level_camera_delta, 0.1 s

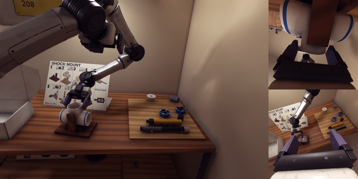R -90 80 542, 14 53 84, 99 0 -16, 94. L -272 395 692, -13 46 -88, 99 0 -15, 86. Base. Camera 539, 2 39 92, 100 -6 0

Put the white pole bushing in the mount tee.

R500500500 L516473527502500497500 B500500500
